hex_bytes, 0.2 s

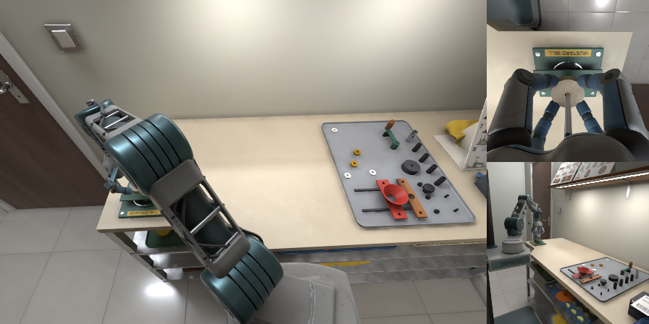R -336 624 410, 0 100 0, -74 0 67, 50, tips 0 -35 157, 35 0 157, 0 35 157, -35 0 157. Base. Head -3 52. Camera 730, 0 78 62, 100 0 0

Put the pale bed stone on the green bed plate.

80580184B800800800C648007A482288E80083D80089883B76680083A800800800800800
